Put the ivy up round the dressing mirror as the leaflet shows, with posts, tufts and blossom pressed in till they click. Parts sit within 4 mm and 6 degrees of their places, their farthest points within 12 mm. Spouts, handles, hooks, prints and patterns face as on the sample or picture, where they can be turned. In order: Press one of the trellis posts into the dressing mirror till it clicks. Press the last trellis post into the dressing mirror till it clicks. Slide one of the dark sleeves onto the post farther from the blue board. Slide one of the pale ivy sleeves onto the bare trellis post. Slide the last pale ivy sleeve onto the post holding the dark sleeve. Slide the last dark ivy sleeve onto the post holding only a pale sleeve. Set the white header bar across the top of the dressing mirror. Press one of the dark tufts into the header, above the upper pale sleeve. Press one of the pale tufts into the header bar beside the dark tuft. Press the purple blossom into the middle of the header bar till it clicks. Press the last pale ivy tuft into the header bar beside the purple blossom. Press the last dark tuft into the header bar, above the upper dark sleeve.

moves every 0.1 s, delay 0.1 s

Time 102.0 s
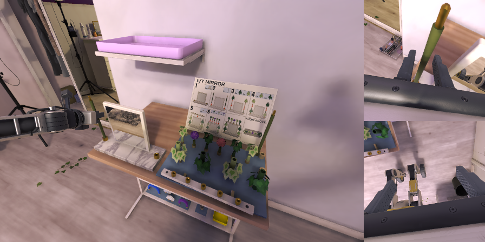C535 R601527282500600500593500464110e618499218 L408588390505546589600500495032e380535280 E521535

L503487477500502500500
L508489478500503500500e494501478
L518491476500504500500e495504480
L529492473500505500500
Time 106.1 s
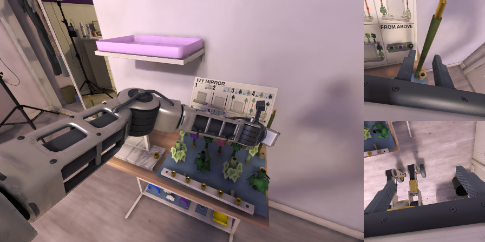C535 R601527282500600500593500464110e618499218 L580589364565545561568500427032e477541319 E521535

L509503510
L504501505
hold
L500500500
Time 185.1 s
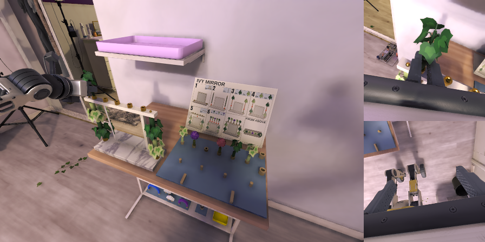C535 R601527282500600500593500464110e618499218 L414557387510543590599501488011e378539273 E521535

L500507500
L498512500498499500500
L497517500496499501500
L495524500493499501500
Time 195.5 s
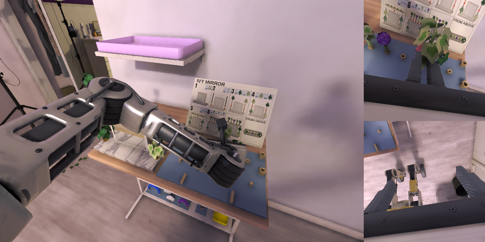C535 R601527282500600500593500464110e618499218 L533587350524543587597499474011e460537324 E521535

L454471515
L454471515e448476494
L454472516
L455473516
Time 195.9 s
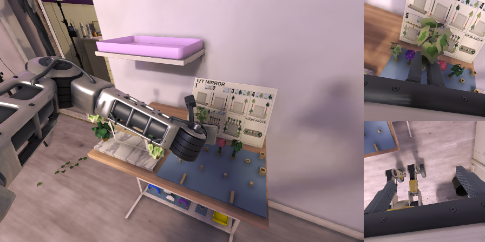C535 R601527282500600500593500464110e618499218 L510573357523543587597500474011e431524322 E521535

L454473516
L454474516
L454474516
L453475516
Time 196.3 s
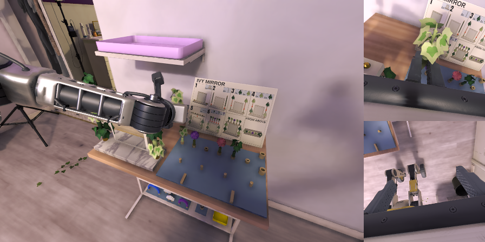C535 R601527282500600500593500464110e618499218 L493563363523543587597500474011e413521315 E521535

L453476516
L452479517e459505463
L451484517
L450489516500500500500
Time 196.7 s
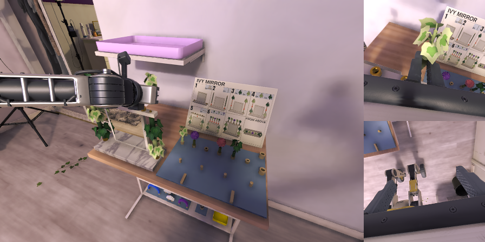C535 R601527282500600500593500464110e618499218 L472553370523543587597499474011e394523300 E521535

L449494516
L448496515
L447499514
L447500512
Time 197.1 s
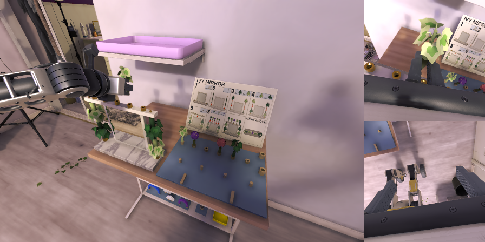C535 R601527282500600500593500464110e618499218 L450551377524543587597499474011e382530285 E521535

L454502509
L462503507
L472505505500500501500
L481507503
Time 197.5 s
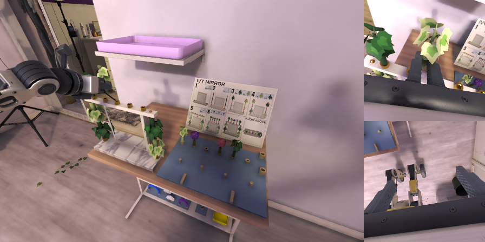C535 R601527282500600500593500464110e618499218 L431552381524543587597499474011e378536274 E521535

L491505502
hold
hold
hold
hold
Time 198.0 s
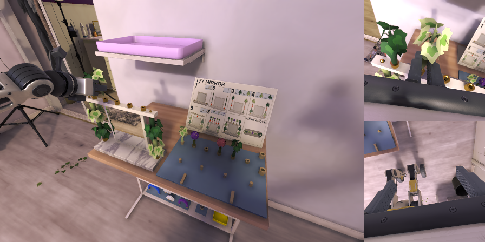C535 R601527282500600500593500464110e618499218 L427553381523544587597500474011e377537272 E521535

L501504500500501500500
L501508500
L500508500
L500507500e501504500
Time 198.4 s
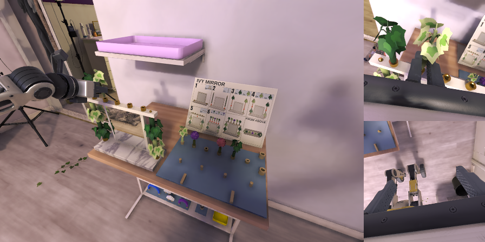C535 R601527282500600500593500464110e618499218 L428555381524544587596500473011e377537272 E521535

L500507500
L500506500
L500506500
L500507500
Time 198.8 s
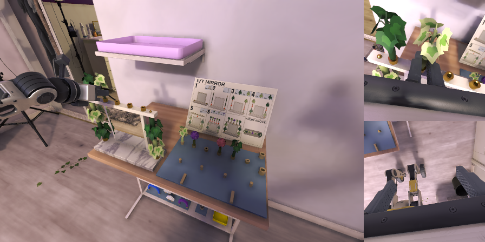C535 R601527282500600500593500464110e618499218 L428558381524544587596500473011e377538272 E521535

L499512500498500501500
L498517500495499501500
L497524500493499501500
L496528500492499501500
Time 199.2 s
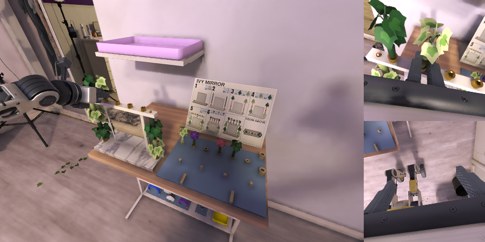C535 R601527282500600500593500464110e618499218 L428560382524544587596500473011e377538273 E521535

L495531499
L495532500491499502500
L495533500
L496531500
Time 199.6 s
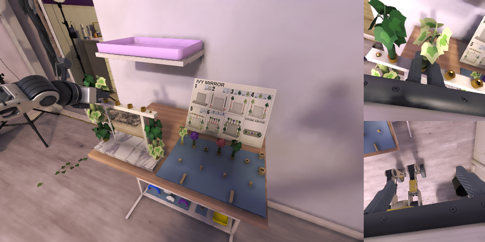C535 R600528282500600500593500464110e618500219 L427560382524544586596500473011e377538274 E521535

L497522499494499501504
L498513499497499501500
L499507500498500500500
L500502500499500500500
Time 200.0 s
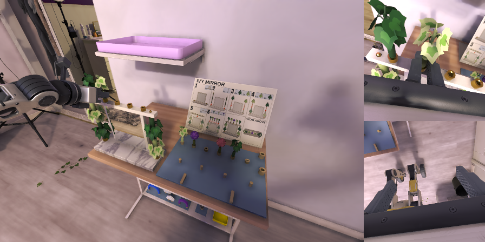C535 R601527282500600500593500464110e618499218 L428560382524544587596500473011e377538272 E521535

L500501500
hold
hold
L500501500500500500500
hold
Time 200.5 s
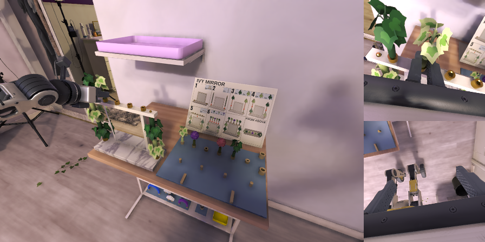C535 R601527282500600500593500464110e618499218 L428560381524544587596500473011e377538272 E521535

hold
L500501500500500500517
hold
hold
hold
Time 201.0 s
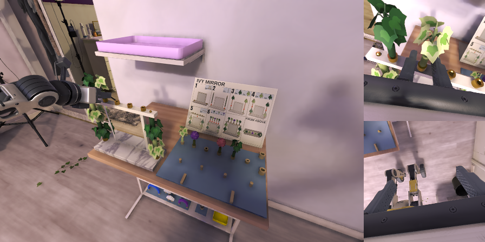C535 R601527282500600500593500464110e618499218 L428560381524544587596500473028e377538272 E521535

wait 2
L498498490
L495496480e496512481
L494496476e496514477
L496498477500499500500e497514478
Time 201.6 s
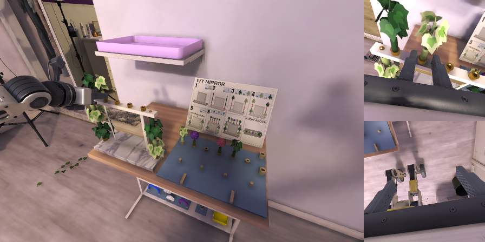C535 R601527282500600500593500464110e618499218 L426559376524544587596500473028e376540268 E521535

L503505476e499513481
L511514474
L519522474499499500500
L526529475499498500500
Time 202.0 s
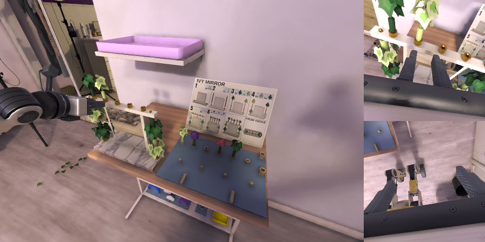C535 R601527282500600500593500464110e618499218 L429562365523544587597500474028e376546259 E521535

L531533477500498500500
L533534479500498500500e500490515
L534535482e502478531
L535536483499499500500e506473545
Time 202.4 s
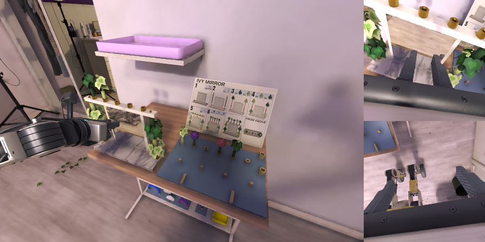C535 R601527282500600500593500464110e618499218 L442576355520544587597500478028e376545260 E521535

L535534484500498500500e516473560
L536533484e528479570
Re500500500 L538533486500498499500e538495570
L539532487e545514561
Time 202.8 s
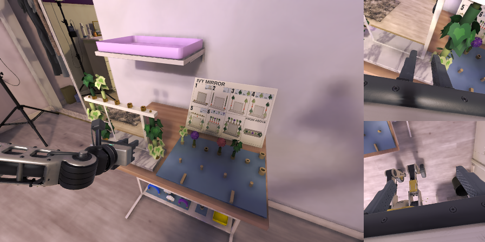C535 R601527282500600500593500464110e618499218 L458591348518544588598501479028e382534285 E521535

L544533487499498499500e547529553
L545530491499498500500e552533544
L545525498499498500500
L547521504500498500500
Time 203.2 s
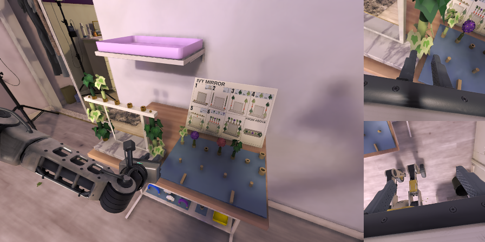C535 R601527282500600500593500464110e618499218 L476604344516545588598500483028e402544308 E521535

L546517513
L544514522499499500500
L542511529499499500500
L539509533500499500500e539504510
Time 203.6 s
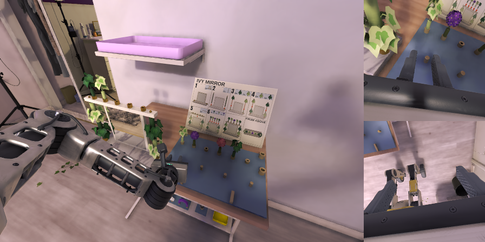C535 R601527282500600500593500464110e618499218 L496612351513545588599500485028e424553318 E521535

L533507532500499500500
L528506530499499500500
L520506526499499500500
L514505522
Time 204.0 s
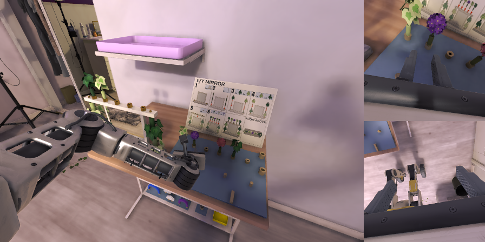C535 R601527282500600500593500464110e618499218 L510615365511545588599500488028e439555321 E521535

L507503513
hold
hold
hold
L501503510
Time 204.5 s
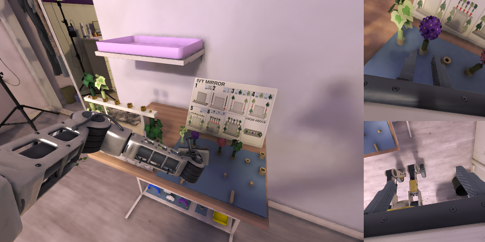C535 R601527282500600500593500464110e618499218 L512616369511546588599500488028e443556321 E521535

L502505519
L502506522
L502506521
L502505518
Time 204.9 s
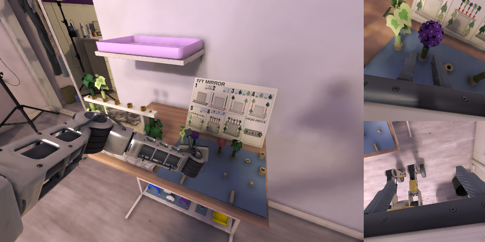C535 R601527282500600500593500464110e618499218 L513618376511546588599500488028e445556321 E521535

L502504513
L501502507
L500501502
hold
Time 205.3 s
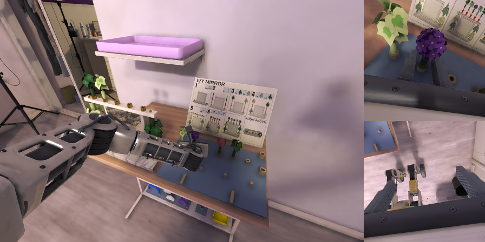C535 R601527282500600500593500464110e618499218 L514619382511546588599500488028e447557321 E521535

hold
hold
L500500500501500501481
hold
L500500500500500500500
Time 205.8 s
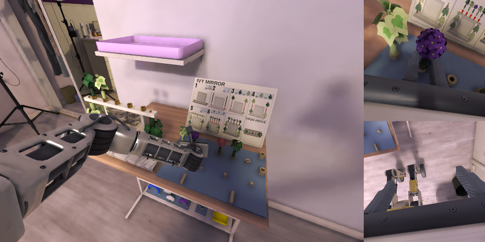C535 R601527282500600500593500464110e618499218 L514619382511545589599501488011e447557321 E521535

hold
hold
L500500500500500500497
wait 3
L500498500
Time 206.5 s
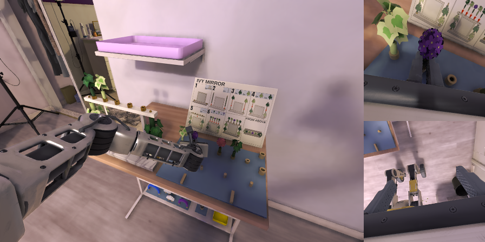C535 R601527282500600500593500464110e618499218 L514619382511545589599500488008e447557321 E521535

L500495500500499500500
L500492500
L501489500
L500487500
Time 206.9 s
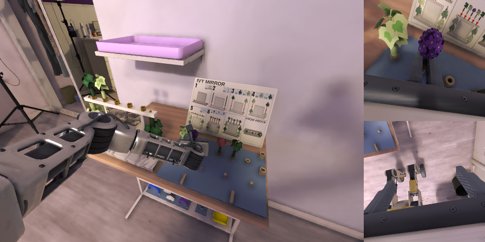C535 R601527282500600500593500464110e618499218 L514617381510545589599500489008e447556321 E521535

L500491500
hold
hold
L500493497
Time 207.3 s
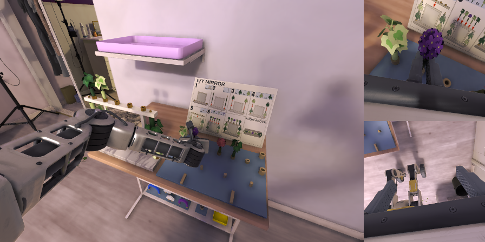C535 R601527282500600500593500464110e618499218 L514614381510545589599500489008e446554321 E521535

L500485494e497489503
L499477492
L498472490
L496463488
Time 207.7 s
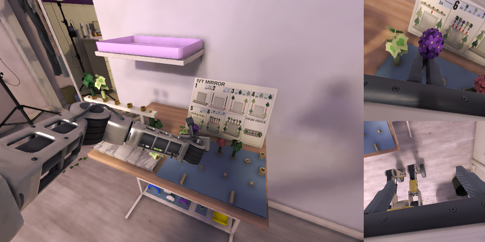C535 R601527282500600500593500464110e618499218 L513607379510545589599500488008e444551322 E521535

L493455487
L490452487
L485452488
L479453491e473472497
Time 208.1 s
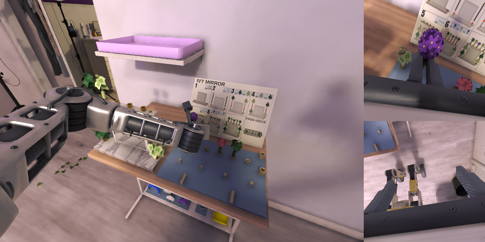C535 R601527282500600500593500464110e618499218 L510587373510545589599500488008e437542323 E521535

L473455495
L465461500
L459467505
L456473508
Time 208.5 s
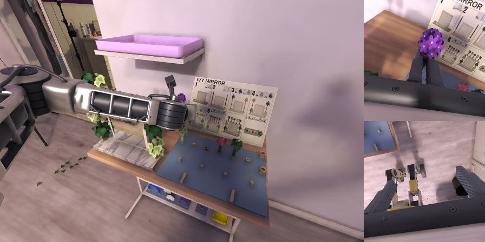C535 R601526282500600500593500464110e618499218 L497568371510545589599500488008e423530320 E521535

L454476509
L452477509
L451478507501500500500e459495468
L451480504
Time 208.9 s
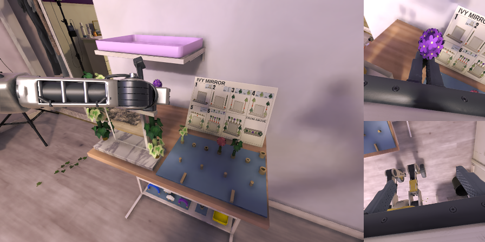C535 R601526282500600500593500464110e618499218 L476557375510545589599500488008e403527309 E521535

L451483502
L450488502
L451492501
L458496501
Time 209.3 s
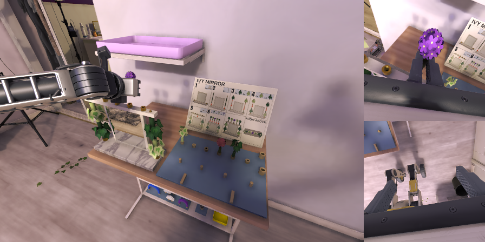C535 R601527282500600500593500464110e618499218 L455552376510544589599500488008e388529293 E521535

L467500501
L477505501
L484507501
L492505501
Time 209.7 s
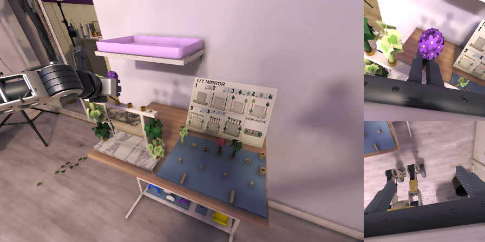C535 R601527282500600500593500464110e618499218 L441553376510544589599500488009e380533281 E521535

hold
L500500500
L500500500500500500507
L500501500
L500504500
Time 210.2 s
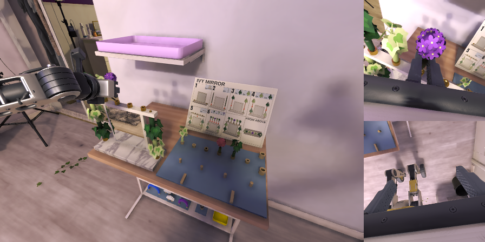C535 R601527282500600500593500464110e618499218 L440553376510544589599500488010e380533280 E521535

L500507499499500501505
L500507499
L500507500
L500507500
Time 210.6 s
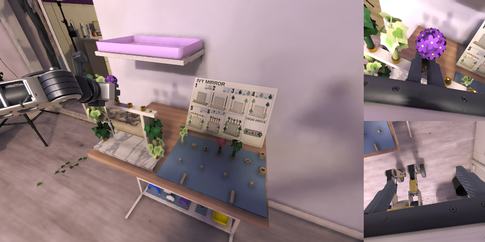C535 R601527282500600500593500464110e618499218 L440556376510545589599501488011e380533280 E521535

L500507500
L500506500
L500506500
L500507500
